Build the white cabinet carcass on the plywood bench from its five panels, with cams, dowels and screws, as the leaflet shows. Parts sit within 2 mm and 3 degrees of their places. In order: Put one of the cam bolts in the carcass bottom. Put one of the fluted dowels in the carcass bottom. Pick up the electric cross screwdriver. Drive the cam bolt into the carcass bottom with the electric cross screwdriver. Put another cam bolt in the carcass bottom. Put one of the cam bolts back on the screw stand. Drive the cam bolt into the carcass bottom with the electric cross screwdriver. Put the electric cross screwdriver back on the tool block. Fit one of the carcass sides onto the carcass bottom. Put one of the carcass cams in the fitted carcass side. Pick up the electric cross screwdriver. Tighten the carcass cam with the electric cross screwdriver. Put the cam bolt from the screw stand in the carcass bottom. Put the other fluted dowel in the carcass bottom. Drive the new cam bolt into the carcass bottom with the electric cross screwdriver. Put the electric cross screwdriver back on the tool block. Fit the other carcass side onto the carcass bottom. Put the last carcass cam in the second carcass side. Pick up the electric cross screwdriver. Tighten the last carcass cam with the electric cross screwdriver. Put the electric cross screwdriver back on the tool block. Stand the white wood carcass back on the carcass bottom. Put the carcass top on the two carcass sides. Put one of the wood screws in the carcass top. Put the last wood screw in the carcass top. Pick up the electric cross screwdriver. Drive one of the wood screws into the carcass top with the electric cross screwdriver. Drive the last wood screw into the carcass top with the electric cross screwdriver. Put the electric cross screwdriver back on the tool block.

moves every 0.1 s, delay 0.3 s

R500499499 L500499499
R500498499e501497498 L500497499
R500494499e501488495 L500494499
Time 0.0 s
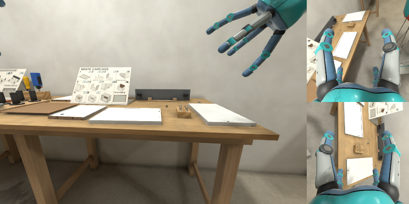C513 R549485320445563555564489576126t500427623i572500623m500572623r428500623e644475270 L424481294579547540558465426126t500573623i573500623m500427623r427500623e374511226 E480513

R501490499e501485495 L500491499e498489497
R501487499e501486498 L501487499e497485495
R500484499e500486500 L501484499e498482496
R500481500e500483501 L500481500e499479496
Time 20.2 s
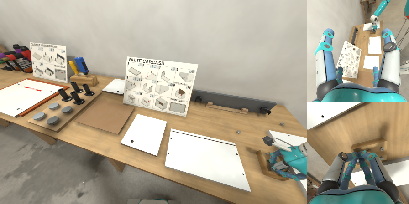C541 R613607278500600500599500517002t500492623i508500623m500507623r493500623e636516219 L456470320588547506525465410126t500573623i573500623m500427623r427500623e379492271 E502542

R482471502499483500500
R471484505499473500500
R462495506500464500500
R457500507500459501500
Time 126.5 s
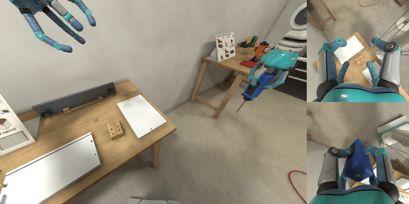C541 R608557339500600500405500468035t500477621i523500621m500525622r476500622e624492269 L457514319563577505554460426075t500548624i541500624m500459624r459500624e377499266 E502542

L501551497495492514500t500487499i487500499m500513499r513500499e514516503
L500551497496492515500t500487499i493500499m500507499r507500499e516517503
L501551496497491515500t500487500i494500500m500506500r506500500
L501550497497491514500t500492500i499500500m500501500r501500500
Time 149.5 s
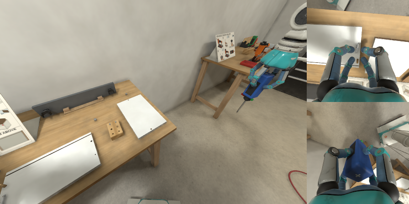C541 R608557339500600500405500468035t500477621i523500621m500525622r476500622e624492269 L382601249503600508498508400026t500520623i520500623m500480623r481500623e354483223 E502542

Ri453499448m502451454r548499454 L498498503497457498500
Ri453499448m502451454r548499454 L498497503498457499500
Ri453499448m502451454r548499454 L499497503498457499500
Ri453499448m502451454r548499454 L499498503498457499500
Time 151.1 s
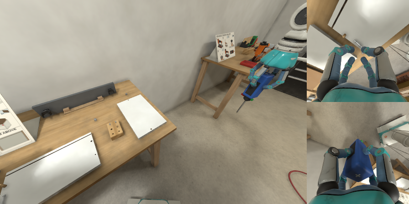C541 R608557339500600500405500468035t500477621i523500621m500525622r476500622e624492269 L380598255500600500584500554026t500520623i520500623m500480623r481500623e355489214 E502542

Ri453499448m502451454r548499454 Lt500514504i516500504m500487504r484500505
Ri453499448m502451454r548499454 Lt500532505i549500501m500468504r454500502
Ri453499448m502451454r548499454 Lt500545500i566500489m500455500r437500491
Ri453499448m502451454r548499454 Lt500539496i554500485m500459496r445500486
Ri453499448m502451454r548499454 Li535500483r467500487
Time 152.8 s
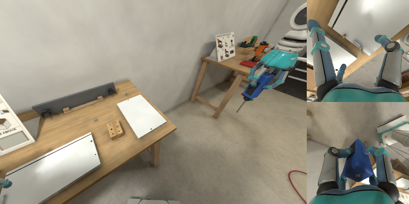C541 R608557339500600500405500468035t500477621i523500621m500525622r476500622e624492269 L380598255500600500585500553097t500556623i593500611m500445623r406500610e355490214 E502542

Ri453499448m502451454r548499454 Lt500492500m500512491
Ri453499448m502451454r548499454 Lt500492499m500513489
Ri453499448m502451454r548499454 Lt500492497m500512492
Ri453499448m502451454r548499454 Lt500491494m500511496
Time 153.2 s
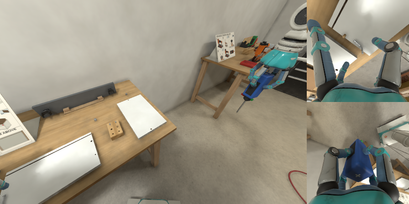C541 R608557339500600500405500468035t500477621i523500621m500525622r476500622e624492269 L380598255500600500585500553076t500549623i593500611m500460621r406500610e355490214 E502542

Ri453499448m502451454r548499454 Lt500490491m500510498
Ri453499448m502451454r548499454 Lt500488491m500512500
Ri453499448m502451454r548499454 Lt500490494m500505500
Ri453499448m502451454r548499454 Lt500492497m500505500
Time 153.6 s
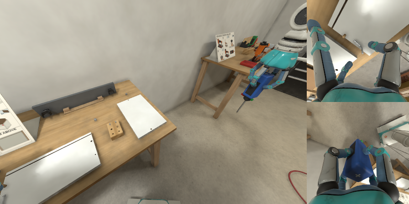C541 R608557339500600500405500468035t500477621i523500621m500525622r476500622e624492269 L380598255500600500585500553050t500538619i593500611m500474612r405500610e355490214 E502542

Ri453499448m502451454r548499454 Lt500495499m500503500
Ri453499448m502451454r548499454 Lt500495500
Ri453499448m502451454r548499454 Lt500495500m500502500
Ri453499448m502451454r548499454 Lt500494500
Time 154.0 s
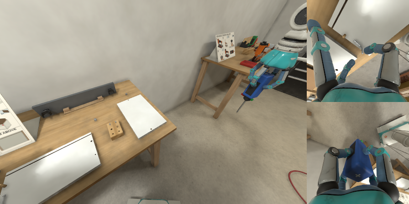C541 R608557339500600500405500468035t500477621i523500621m500525622r476500622e624492269 L380598255500600500585500553030t500526612i593500611m500482611r405500610e355490214 E502542

Ri453499448m502451454r548499454 Lt500495500
Ri453499448m502451454r548499454 Lt500497500
Ri453499448m502451454r548499454 Lt500498498i502500498m500505497r499500499
Ri453499448m502451454r548499454 Lt500498500i503500497m500500499
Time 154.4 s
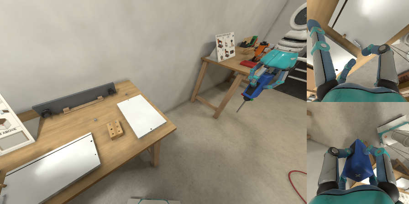C541 R608557339500600500405500468035t500477621i523500621m500525622r476500622e624492269 L380598255500600500585500553022t500519611i593500611m500484611r405500610e355490214 E502542

Ri453499448m502451454r548499454 Li502500498m500499500r498500498
Ri453499448m502451454r548499454 Lm500498501
Ri453499448m502451454r548499454 Li502500498
Ri453499448m502451454r548499454 Li502500498
Ri453499448m502451454r548499454
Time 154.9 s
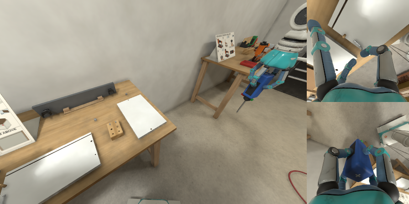C541 R608557339500600500405500468035t500477621i523500621m500525622r476500622e624492269 L380598255500600500585500553017t500516611i593500611m500485610r406500610e355490214 E502542

Ri453499448m502451454r548499454 Li504500496
Ri453499448m502451454r548499454
Ri453499448m502451454r548499454
Ri453499448m502451454r548499454 L500501499
Ri453499448m502451454r548499454 L500505499500500501500
Ri453499448m502451454r548499454 L500509499501500501500
Ri453499448m502451454r548499454 L500512499
Ri453499448m502451454r548499454 L500513498501500501500
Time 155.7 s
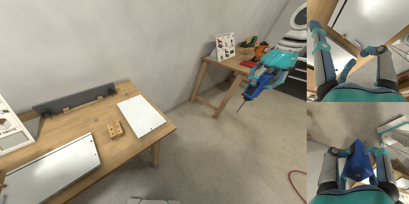C541 R608557339500600500405500468035t500477621i523500621m500525622r476500622e624492269 L380599255500600500585500553017t500516612i592500612m500485611r406500610e355490214 E502542

Ri453499448m502451454r548499454 L500513499
Ri453499448m502451454r548499454 L501514499501500501500
Ri453499448m502451454r548499454 L500514500
Ri453499448m502451454r548499454 L499513499
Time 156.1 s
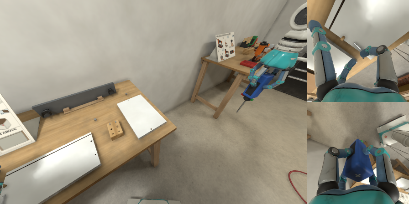C541 R608557339500600500405500468035t500477621i523500621m500525622r476500622e624492269 L380604254499600501584500554017t500516612i592500612m500485611r406500610e356495213 E502542

Ri453499448m502451454r548499454 L500511499
Ri453499448m502451454r548499454 L500507500
Ri453499448m502451454r548499454 L500503500
Ri453499448m502451454r548499454
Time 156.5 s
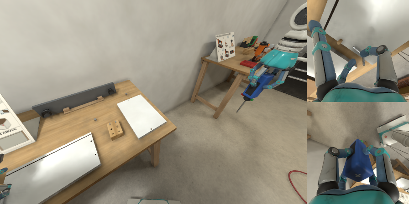C541 R608557339500600500405500468035t500477621i523500621m500525622r476500622e624492269 L380611254498600502584501554017t500516612i592500612m500485611r406500610e358501213 E502542

Ri453499448m502451454r548499454
Ri453499448m502451454r548499454
Ri453499448m502451454r548499454 L500500499
Ri453499448m502451454r548499454 L500503499
Ri453499448m502451454r548499454 L500506499
Ri453499448m502451454r548499454 L500506500
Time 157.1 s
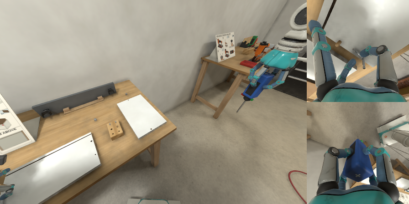C541 R608557339500600500405500468035t500477621i523500621m500525622r476500622e624492269 L380613255498600502584501554017t500516612i592500612m500485611r406500610e359503213 E502542

Ri453499448m502451454r548499454 L500505500
Ri453499448m502451454r548499454 L499504499
Ri453499448m502451454r548499454 L500503499
Ri453499448m502451454r548499454 L500501499
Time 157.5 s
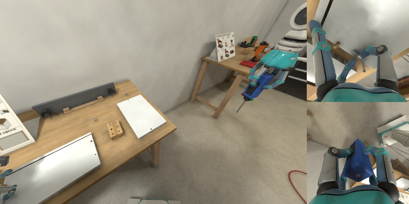C541 R608557339500600500405500468035t500477621i523500621m500525622r476500622e624492269 L380615255498600502584501554017t500516612i592500612m500485611r406500610e360505213 E502542

Ri453499448m502451454r548499454
Ri453499448m502451454r548499454
Ri453499448m502451454r548499454
Ri453499448m502451454r548499454
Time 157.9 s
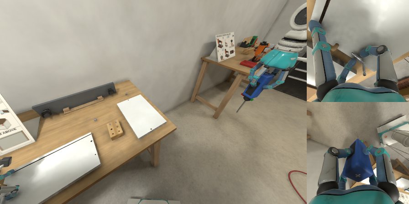C541 R608557339500600500405500468035t500477621i523500621m500525622r476500622e624492269 L380617255498600502584501554017t500516612i592500612m500485611r406500610e361506213 E502542

Ri453499448m502451454r548499454 L500500499
Ri453499447m502451454r548499453
Ri453499447m502451454r548499453 L500500499
Ri453499447m502451454r548499453
Ri453499447m502451454r548499453
Ri453499448m502451455r548499454
Ri453499448m502451455r548499454 Lt500495500m500505500r498500498
Ri453499448m502451454r548499454
Ri453499448m502451454r548499454
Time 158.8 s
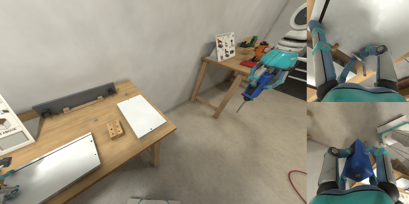C541 R608557339500600500405500468035t500477621i523500621m500525622r476500622e624492269 L380617255498600502584501554017t500515611i592500612m500485611r406500610e361506213 E502542

Ri453499448m502451454r548499454 Lt500496500m500505500
Ri453499448m502451454r548499454 Lt500496500m500505500
Ri453499448m502451454r548499454 Lt500496500m500505500
Ri453499448m502451454r548499454 Lm500503500
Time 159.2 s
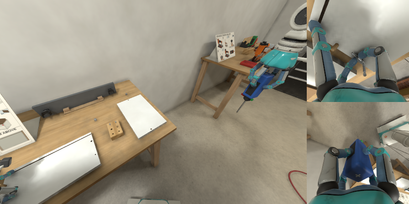C541 R608557339500600500405500468035t500477621i523500621m500525622r476500622e624492269 L380617254498600502584501554008t500510611i592500612m500489611r406500611e361506213 E502542

Ri453499448m502451454r548499454 Lt500499499i504500497m500503498r498500498
Ri453499448m502451454r548499454 Lt500498497i501500499m500505496r501500501
Ri453499448m502451454r548499454 Li498500502r504500503
Ri453499448m502451454r548499454 Lt500496498i495500504m500506497r505500504
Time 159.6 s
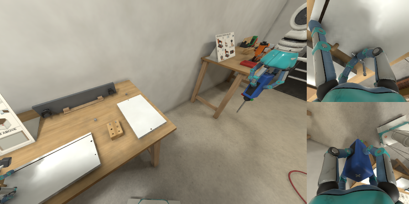C541 R608557339500600500405500468035t500477621i523500621m500525622r476500622e624492269 L380617254498600502584501554002t500507611i592500612m500492612r406500611e361506213 E502542

Ri453499448m502451454r548499454 L500499500i495500504m500505497
Ri453499448m502451454r548499454 Li495500503r505500503
Ri453499448m502451454r548499454
Ri453499448m502451454r548499454 Li496500503r504500502
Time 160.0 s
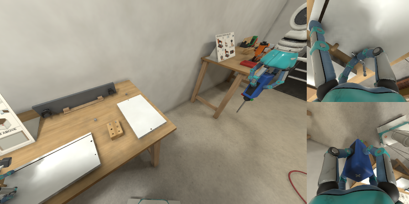C541 R608557339500600500405500468035t500477621i523500621m500525622r476500622e624492269 L380617254498600502584501554001t500507610i591500613m500493611r410500614e361506213 E502542

Ri453499448m502451454r548499454 L500498499i494500504r505500503
Ri453499448m502451454r548499454 L500494499r506500503
Ri453499448m502451454r548499454 L500491499i497500502r505500503
Ri453499448m502451454r548499454 L500490499i497500501
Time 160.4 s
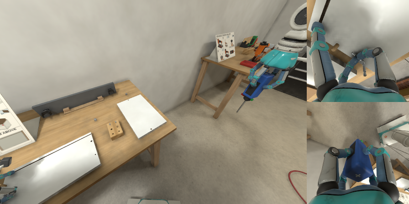C541 R608557339500600500405500468035t500477621i523500621m500525622r476500622e624492269 L380617255498600502584501554001t500507611i589500615m500493611r415500617e361506213 E502542

Ri453499448m502451454r548499454 L500490499
Ri453499448m502451454r548499454 L500490500
Ri453499448m502451454r548499454 L500492500i497500502
Ri453499448m502451454r548499454 L500495500
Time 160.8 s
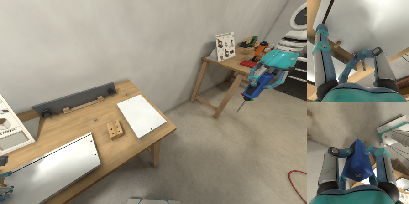C541 R608557339500600500405500468035t500477621i523500621m500525622r476500622e624492269 L380614254498600502584501554001t500507611i583500618m500493611r420500620e360504213 E502542

Ri453499448m502451454r548499454
Ri453499448m502451454r548499454
Ri453499448m502451454r548499454
Ri453499448m502451454r548499454
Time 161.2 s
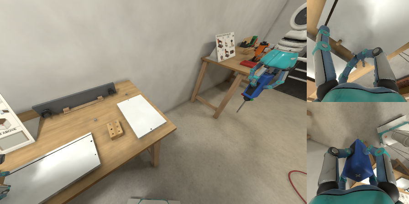C541 R608557339500600500405500468035t500477621i523500621m500525622r476500622e624492269 L380611255498600502584501554001t500507611i580500620m500493611r421500620e359501213 E502542

Ri453499448m502451454r548499454
Ri453499448m502451454r548499454
Ri453499448m502451454r548499454 L500500499
Ri453499448m502451454r548499454
Ri453499448m502451454r548499454
Ri453499448m502451454r548499454
Ri453499448m502451454r548499454 L499498500
Ri453499448m502451454r548499454 L499492500
Rt500538472i453499448m502451454r548499454 L500485500
Ri453499448m502451454r548499454 L500482499
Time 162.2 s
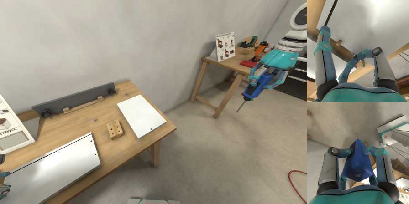C541 R608557339500600500405500468035t500477621i523500621m500525622r476500622e624492269 L380611255498600502584501554001t500507611i579500620m500493611r421500620e359502213 E502542

Ri453499448m502451454r548499454 L500483499
Ri453499448m502451454r548499454 L500489498
Ri453499448m502451454r548499454
Ri453499448m502451454r548499454
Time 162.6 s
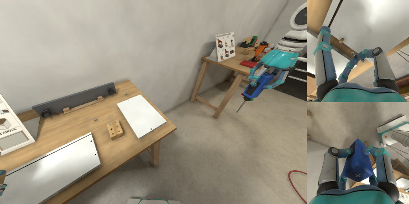C541 R608557339500600500405500468035t500477621i523500621m500525622r476500622e624492269 L380606255498600502584501554001t500507611i579500620m500493611r421500620e357498213 E502542

Ri453499448m502451454r548499454 L500499500
Ri453499448m502451454r548499454
Ri453499448m502451454r548499454 L501499500500501500500
Ri453499448m502451454r548499454 L505500501500502500500
Ri453499448m502451454r548499454 L510502504500505500500e502506506
Ri453499448m502451454r548499454 L515504506500508500500e503509509
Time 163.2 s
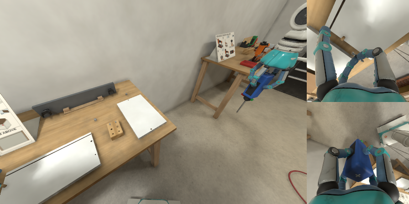C541 R608557339500600500405500468035t500477621i523500621m500525622r476500622e624492269 L380604255498600502584501553001t500507611i579500620m500493611r421500620e356495212 E502542

Ri453499448m502451454r548499454 L519505509500511499500e505512511
Ri453499448m502451454r548499454 L524506511499513499500e506514514
Ri453499448m502451454r548499454 L530506513499516500500e509518518
Ri453499448m502451454r548499454 L534506515499519500500e511520522
